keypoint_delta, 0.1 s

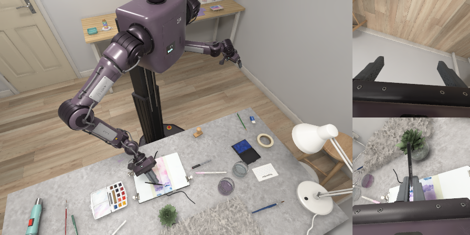R -117 917 302, 55 56 -62, -82 50 -28, 6. L 409 797 1116, 47 82 32, -61 4 79, 110. Base. Camera 1776, -1 79 61, 100 1 0

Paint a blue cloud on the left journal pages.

R512503502494503498505497502 L501500500 B500500500
